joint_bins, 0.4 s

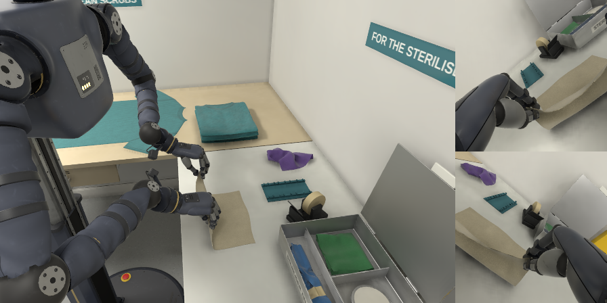R joints 25 39 -83 114 -23 -55 79, 393 -50 961, 25 14 -96, 89 35 28, 0, tips 14 42 126, 21 54 127, 4 52 126, -13 47 122, -28 49 109. L joints 3 46 -70 122 -38 -71 93, 343 152 961, 29 -2 -96, -96 -8 -29, 0, tips 14 -41 125, 22 -52 126, 4 -50 126, -13 -47 121, -27 -49 109. Torso joints 937. Base. Camera 496 -663 1611, -6 83 -56, 100 6 -1

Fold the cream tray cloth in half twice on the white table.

154 120 126 119 185 123 110 0 128 128 128 128 128 128 128 128 128 128 128 128 128 128 128 147 131 140 129 186 132 108 0 128 128 128 128 128 128 128 128 128 128 128 128 128 128 128 128 128 128 128
